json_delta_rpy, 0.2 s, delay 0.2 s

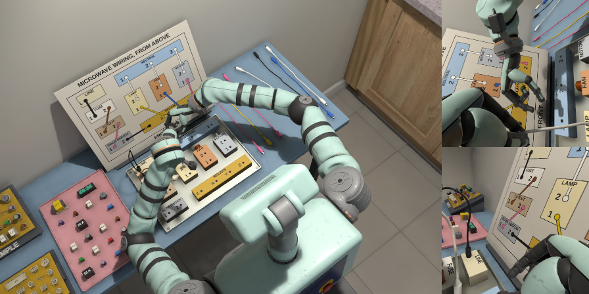R 598 -12 107, -34 55 -76, 81 58 6, 11, tips 13 23 104, 13 56 106, 6 37 62. L 525 44 181, 25 22 -94, -77 63 -6, 0, tips 12 -37 105, 14 -43 106, 5 -38 53. Base. Camera -101 201 1289, 42 -23 -88, -58 -81 -6

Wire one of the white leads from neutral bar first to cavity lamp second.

{"left": {"position": {"x": 4.8, "y": -5.2, "z": 10.3}, "rotation": {"roll": 0.4, "pitch": -2.0, "yaw": -8.0}}}
